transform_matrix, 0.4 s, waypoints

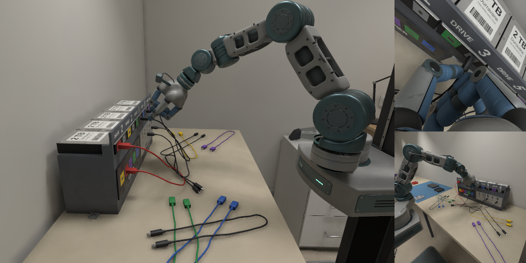R 659 -188 194, 67 -8 -74, -12 -99 0, 0, tips 0 -7 155, -23 0 95, 0 12 156, 16 0 125. Base. Camera 574 665 434, -9 -94 -33, -100 8 3
matrix: 0.731 -0.119 0.672 0.659 -0.088 -0.993 -0.081 -0.188 0.677 0.000 -0.736 0.194; gripper: 0.000; thumb: 0.000 -0.007 0.155; index: -0.023 0.000 0.095; middle: 0.000 0.012 0.156; ring: 0.016 0.000 0.125
base: 0.000 0.000 0.000

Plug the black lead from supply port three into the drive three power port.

matrix: 0.732 -0.120 0.671 0.658 -0.089 -0.993 -0.080 -0.188 0.676 -0.001 -0.737 0.193; gripper: 0.007; thumb: 0.000 -0.013 0.158; index: -0.023 0.000 0.096; middle: 0.000 0.013 0.157; ring: 0.018 0.000 0.123
